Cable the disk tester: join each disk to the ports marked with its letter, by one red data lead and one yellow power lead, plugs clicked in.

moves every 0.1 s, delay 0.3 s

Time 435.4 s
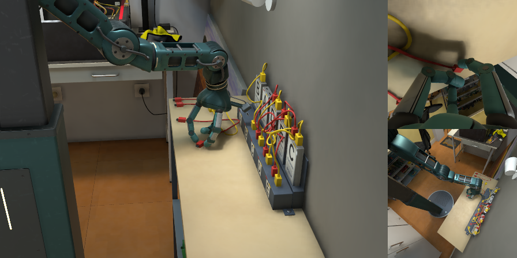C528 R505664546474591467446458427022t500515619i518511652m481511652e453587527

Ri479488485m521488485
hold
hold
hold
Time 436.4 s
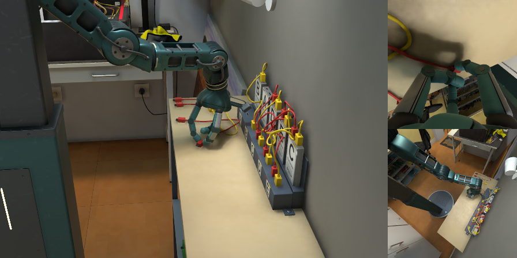C528 R505664546474591467446458427012t500515620i512507650m487507650e453587527

R498489503488485501500
R498488502487484502500
R497489502487485502500
R497489502487485502500
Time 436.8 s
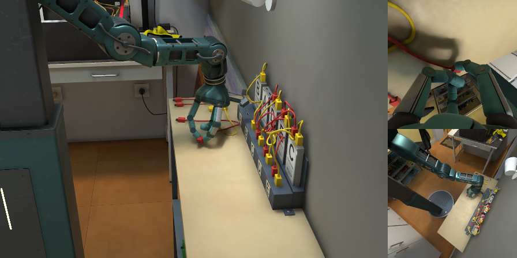C528 R505661547477586455455450426012t500515619i512507650m487507650e453584531

R497489502487485501500
R497489502487484502500
R496489502488484502500
R496489501488485502500
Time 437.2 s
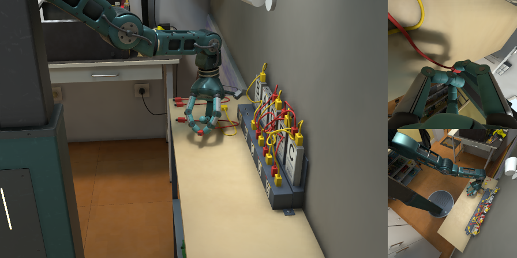C528 R504656547488576436473435429012t500515620i512507650m488507650e454580538

R496490500487485501500
R497489501487485501500
R497489501487485502500
R497489500487485502500
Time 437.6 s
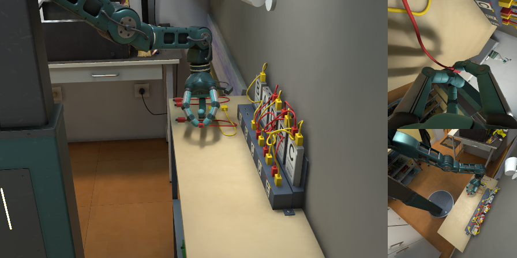C528 R503651547502563422491422438012t500515619i512507650m488507650e451579543

R496489499487485502500
R496489499487485501500
R496489499487485501500
R496490499487485502500
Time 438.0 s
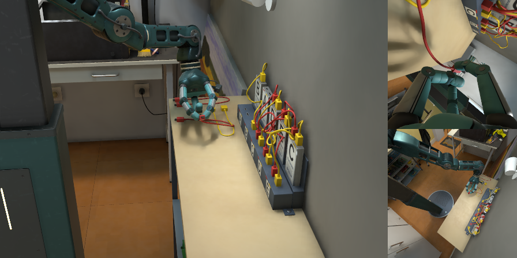C528 R503646547519547414505412453012t500515620i512507650m488507650e447580547

R497489499487485502500
R498489499487485501500
R497489498487485501500
R497489498487485501500
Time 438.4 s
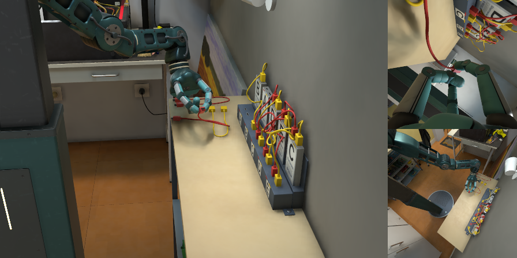C528 R502641547538532413516405473012t500515619i512507650m488507650e440586547

R497488498487485501500
R497488498487485501500
R497488498487485501500
R498488497486485502500
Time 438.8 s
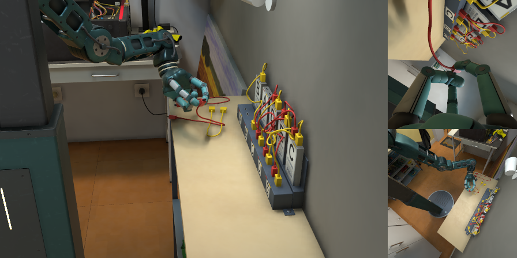C528 R502636546556517419522403495012t500515620i512507650m488507650e432593543

R498488497486485502500
R498488497486486501500
R498488497485486501500
R499488498485487502500
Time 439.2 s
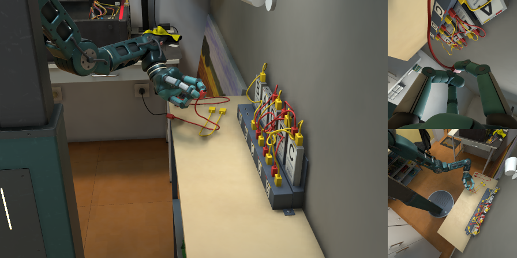C528 R501630546573504432523404518012t500515619i512507650m488507650e424599537

R499488498485488502500
R499487498484489503500
R499487498483490503500
R499486498482491503500
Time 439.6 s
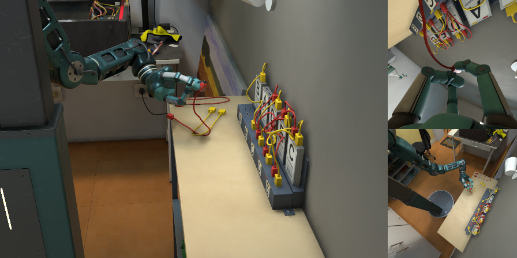C528 R501625545585494448520411542012t500515620i512507650m488507650e417604529

R499486498482491503500
R499486498482493504500
R499486499482495505500
R499486499481495505500
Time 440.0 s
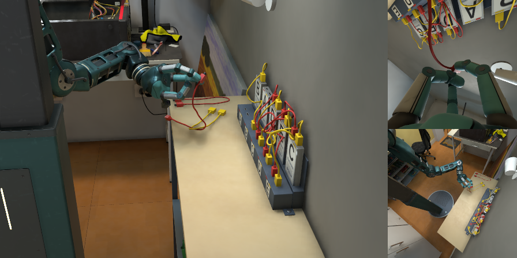C528 R501619545593488464516425565012t500515619i512507650m488507650e413606523

R500486499481495504500
R500485499481495504500
R500485500481495504500
R499485500481495505500
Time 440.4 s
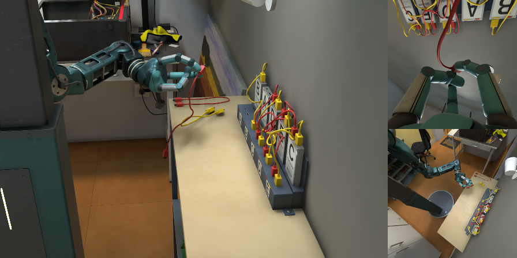C528 R500613545596487476513447583012t500515620i512507650m488507650e410608519

R499485500481496504500
R499485500481496504500
R500485501481495504500
R500485501481495504500
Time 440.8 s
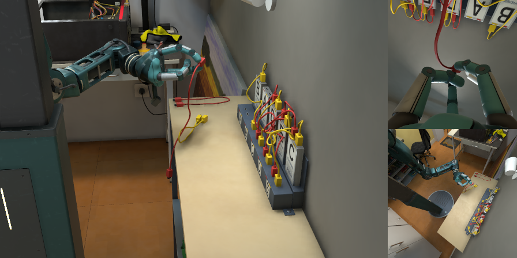C528 R500607545599489487509472596012t500515619i512507650m488507650e407609515

R500485501482495504500
R500485501482495504500
R499485502481495504500
R499485502481496504500
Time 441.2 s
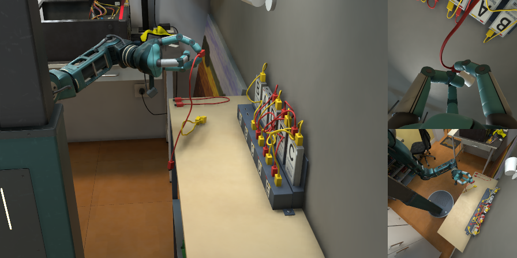C528 R500601546600494496504500600012t500515620i512507650m488507650e405609512

R500484503481496504500
R500484503481495504500
R500485503481495504500
R499485503481495504500
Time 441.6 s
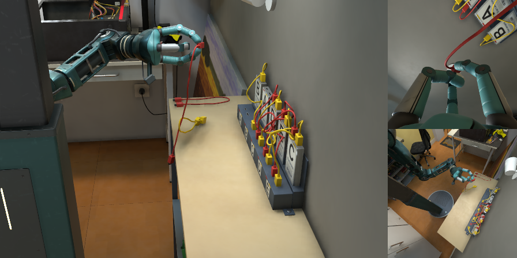C528 R500594547600501504496527596012t500515619i512507650m488507650e403610509

R499485504481495503500
R500485505481495503500
R500487505482495503500
R500491503489497502500
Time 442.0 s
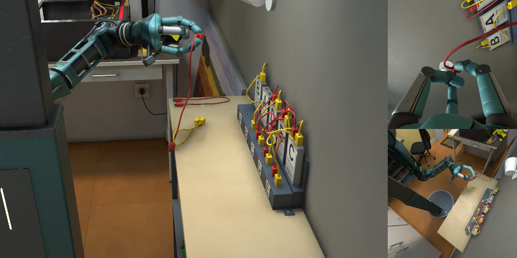C528 R500588548599510510487552584012t500515620i512507650m488507650e402610507

hold
hold
hold
hold
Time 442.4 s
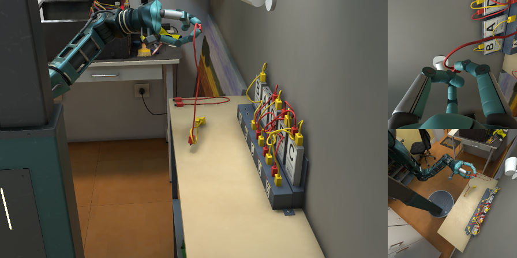C528 R500583550598517513479569569012t500515619i512507650m488507650e401610507

hold
hold
R499494502492498502500
R499489505484496503500
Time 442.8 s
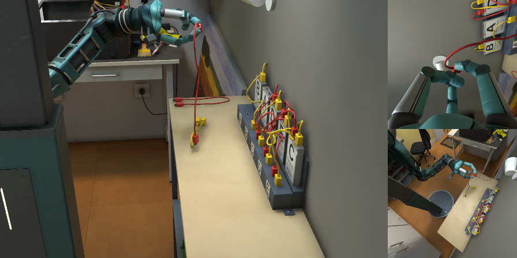C528 R500583550598517513479570569012t500515620i512507650m488507650e402610507

R499486507481495504500
R499486508481495504500
R499486509481495504500
R498488509481495503500
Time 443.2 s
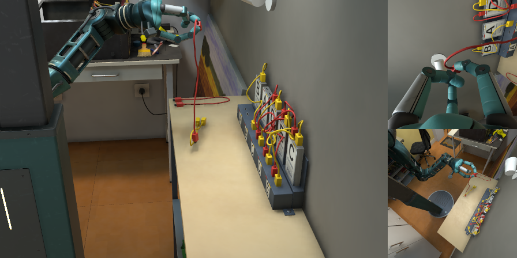C528 R500581551597521513476576560012t500515619i512507650m488507650e402610507

R498489509481495503500
R499489509481495504500
R499490507481495504500
R499492506482495503500
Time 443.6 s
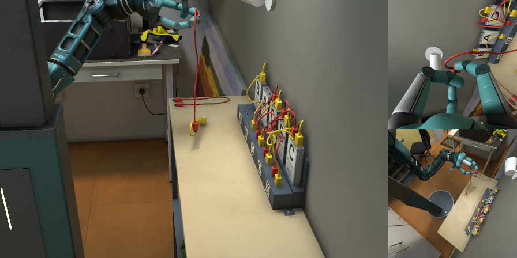C528 R499576555594530513467588535012t500515620i512507650m488507650e404609510

R500495504484496503500
R500497502487497503500
R500499501493498501500
hold
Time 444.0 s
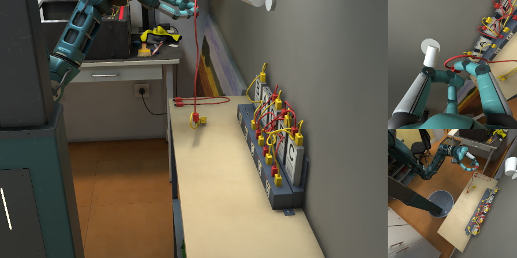C528 R499572558592539510460591508012t500515619i512507650m488507650e407609514

R500500500
hold
hold
R507500497500500501500
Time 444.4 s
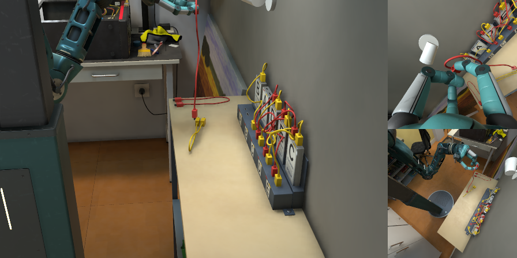C528 R499571559590542508458591496012t500515620i512507650m488507650e409608516

R515502493
R524510489
R529521487
R527531488
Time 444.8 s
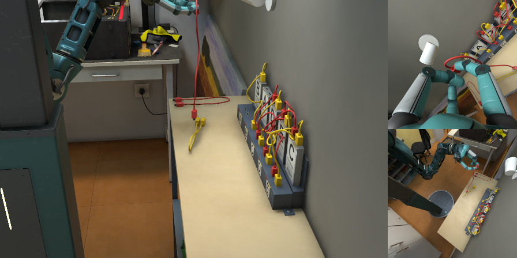C528 R500571558590542509458591496012t500515619i512507650m488507650e409608516

R521538491
R511538495
R504534498
R500526500
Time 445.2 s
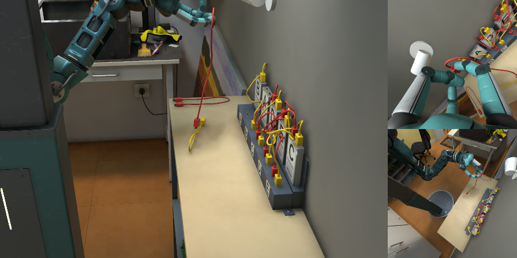C528 R511579553590543508457590496012t500515620i512507650m488507650e410609513

R501520500
R503525501
R507534501
R512542502499501500500
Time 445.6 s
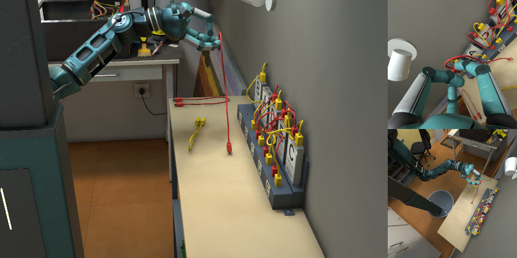C528 R514593552590542509458591496012t500515619i512507650m488507650e406609509

R516545502
R519546503
R520545504
R522544504
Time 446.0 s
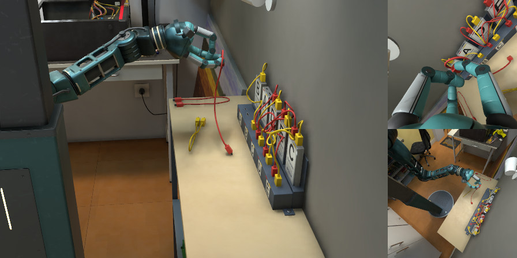C528 R516607552590543508458590496012t500515620i512507650m488507650e405609508

R523543504
R523541504
R522538503
R519532503
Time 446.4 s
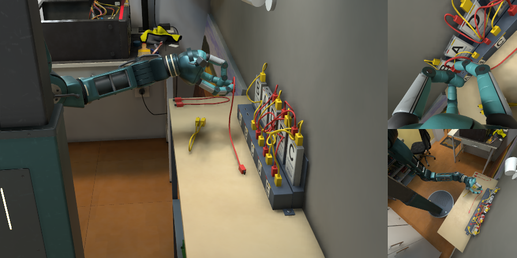C528 R525626553590542507458591496012t500515619i512507650m488507650e411608512

R515525502
R510517501
R506511501
hold
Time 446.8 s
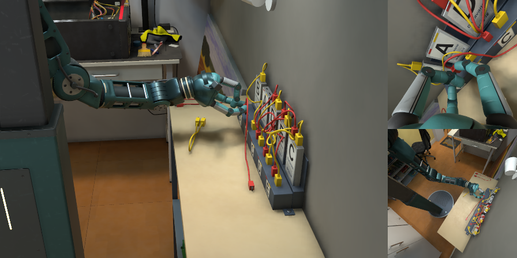C528 R534642555590542507458591496012t500515620i512507650m488507650e424605519

R501502500
hold
hold
R501500501494500500500
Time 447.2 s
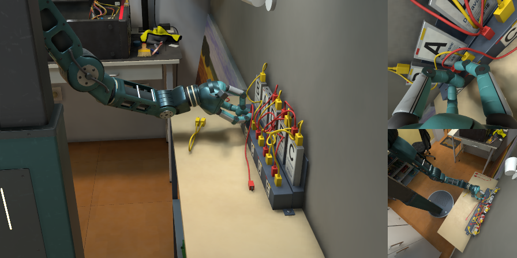C528 R537647555590542507458591496012t500515619i512507650m488507650e431601522

R501500503489499500500
R501501503491499500500
R501503501
R501504501502500500500
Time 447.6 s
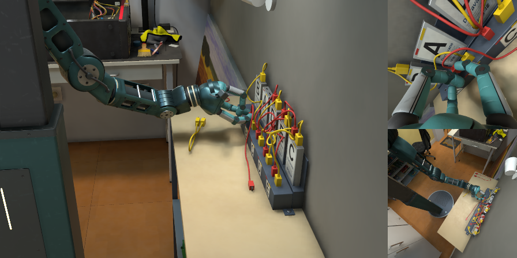C528 R538647555590543506458590493012t500515620i512507650m488507650e431601523

R501503501506500500500
R501502500510500501500
R500503498513500502500
R500505498
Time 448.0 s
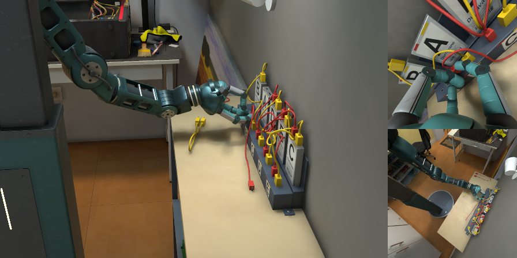C528 R538648556590543504458590487012t500515619i512507650m488507650e433600524

R501506498501500501500
R501508499
R501510499498500501500
R502512499498500501500
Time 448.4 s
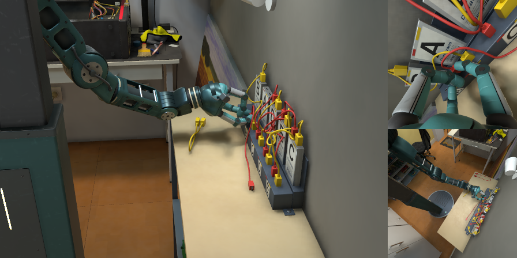C528 R538648555590543510457590499012t500515620i511507650m487507650e434600523

R503513499
R503513499
R502514499
R500514499
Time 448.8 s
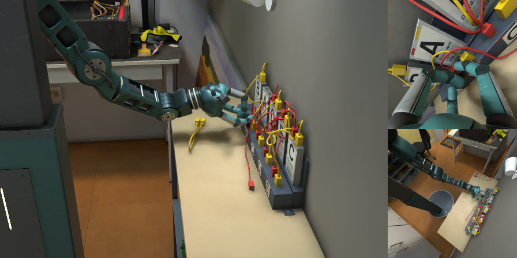C528 R539649555590542509458591497012t500515619i511506649m487507650e436598525

R497514499
hold
hold
R502510499
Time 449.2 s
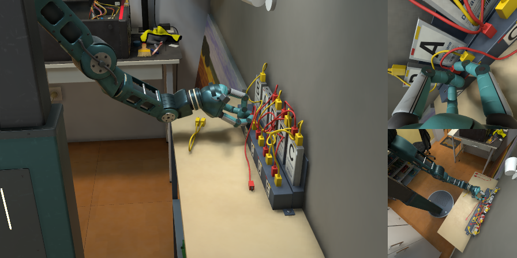C528 R539649556591541508459591497012t500515620i511506649m487507649e439596527

R503510499
hold
hold
R501510499
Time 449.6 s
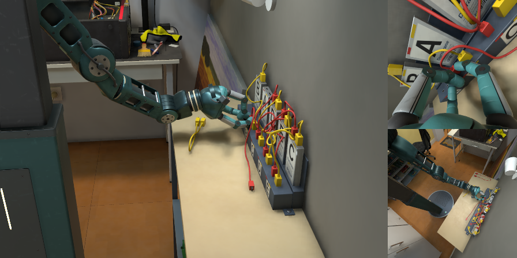C528 R539650555591542509458591497012t500515619i511506649m487507649e439596527

R499510499
R498510499
R499511499
R501511499
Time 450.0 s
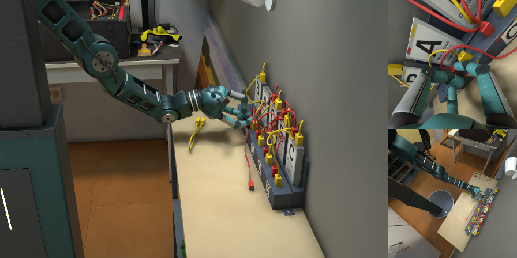C528 R539650555591542508459591497012t500515620i511507649m487507649e440595527

R503511499e522483511
hold
Re503498501
R501511499
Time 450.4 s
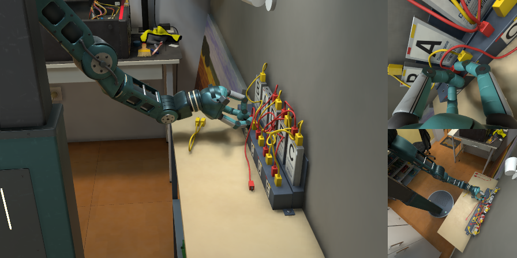C528 R539650555591541509459591497012t500515619i511507649m487507649e440595527

R500510499
R500508499
R500505499
R500502499
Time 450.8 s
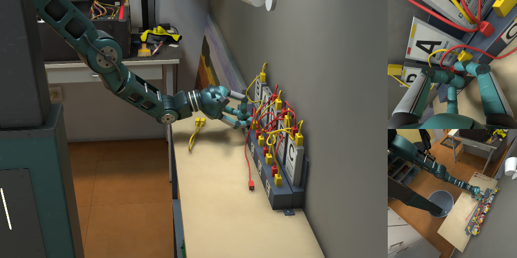C528 R539650555591541508459591497012t500515620i511507649m488507649e442594529

R500500499
R500500499
R500500499
hold
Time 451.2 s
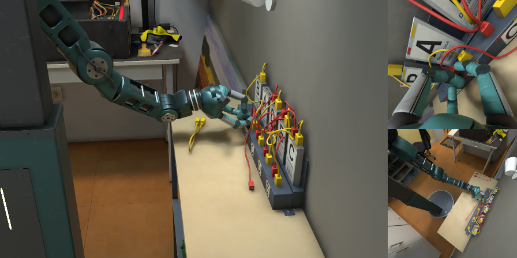C528 R539650555590543509457590497012t500515619i512507649m488507649e436599525

hold
Ri496498497m504498496
Ri510506499m490506498
Ri511506498m489506498
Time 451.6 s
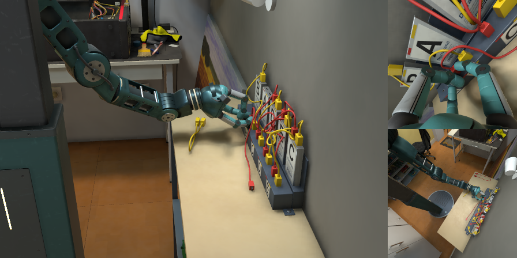C528 R539650555590544509457590497012t500515619i512507649m487507649e435599524

Ri511506497m489506497
Ri512507501m495503500
Ri510506505m500500502
Ri502501505m503498502
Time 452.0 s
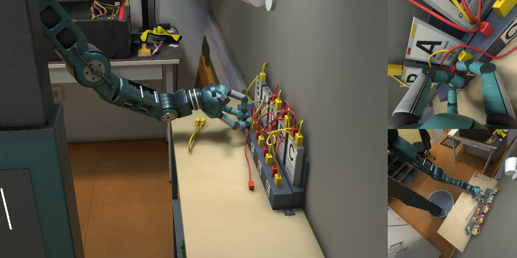C528 R538650555590544509456590497022t500515620i516509646m479512647e435599524

Ri494497503
Ri489494502m502499501
Ri489494501
Ri492495502
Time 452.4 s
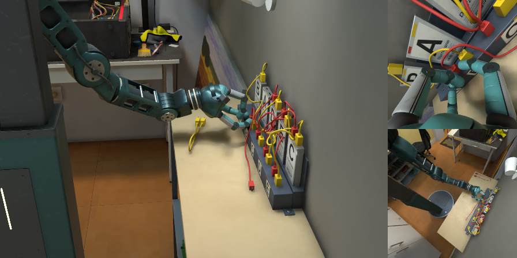C528 R538650556590544509457590497025t500515619i519511647m478513648e434599524

Ri498499502
R500498501i505503501
R496497500i511506499m501500500
R490496496500501500500i511506498
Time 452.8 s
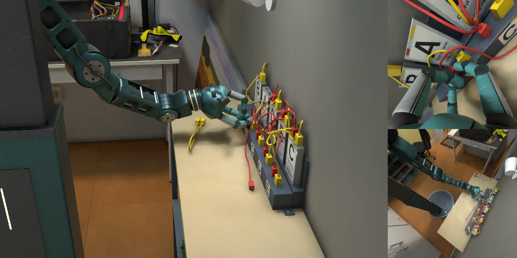C528 R538650555590544508456590497017t500515620i510506650m479512649e434600524

R480495486499504502500i511506498
R473493475498508504500i504503500m501500501
R472492465497511506500i497499502m501499502
R477493458496514508500i494497503
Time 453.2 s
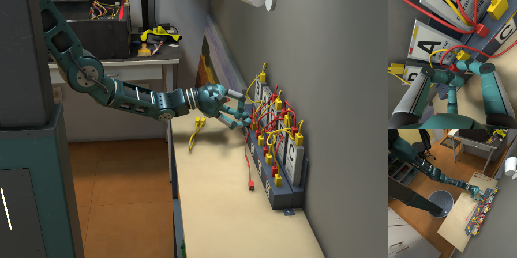C528 R536649554589544507456590497024t500515619i519511649m479512649e430602522

R486496453495516509500m501499502
R494498451495516510500i496498501
R502500451495515511500i498499501
R507500451496514511500
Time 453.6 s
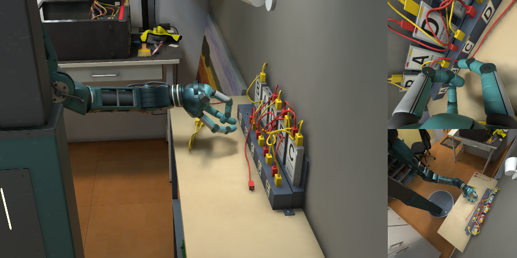C528 R526646540586551493449586501023t500515620i519511651m480512651e415608513

R512502451496514512500
R516504453496513514500
R519507456497512515500
R521510461498510516500
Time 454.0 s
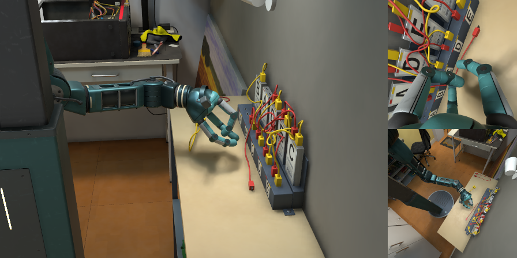C528 R525647516571564470435576509021t500515619i516509652m481511652e413608510

R519513469498508517500
R515513478499507516500
R508511488499505512500
R504508495499503508500
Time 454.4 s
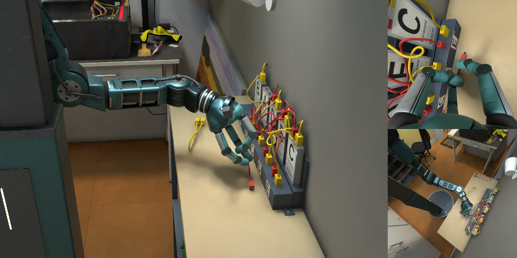C528 R533651498549576458422560518020t500515620i516509652m481511652e425606510

R500505499
R500501500
hold
hold
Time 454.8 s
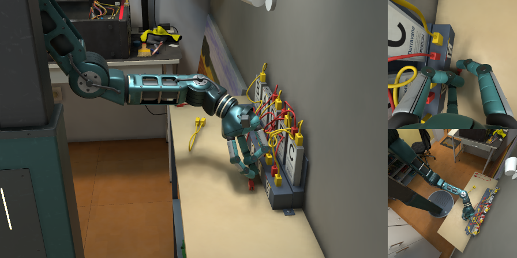C528 R535655493534582454415547523020t500515619i516509652m481511652e437600511

hold
R501507500
R501513500
R501514501501500500500
R500511501
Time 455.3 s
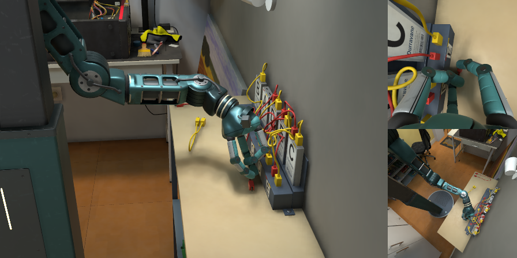C528 R535655493534582454415547523020t500515620i516509652m481511652e438600511

R496507501
R491504501
R487504501
R484503502i503502502
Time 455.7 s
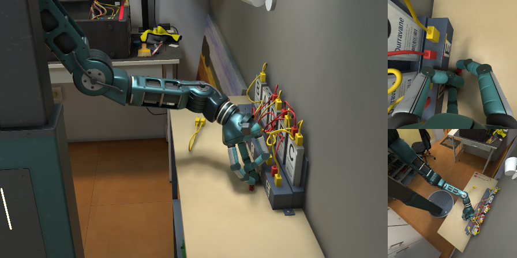C528 R536660493534583455415547523020t500515619i516509652m481511652e440599512

R483503502i505503503
R483501501
R484500501i501500500m500500501
R484500502i498499499
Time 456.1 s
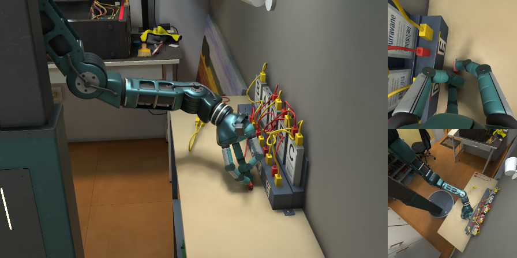C528 R531661494534583455415547523019t500515620i514508652m481511652e435601511

R487500502
R490500501
R496496500m499501500
R500492500
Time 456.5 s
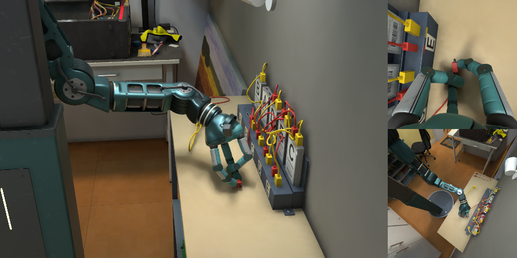C528 R524661495534583455415547523021t500515619i517510653m482510652e428605510

R502485500
R501481500
R500486500
hold
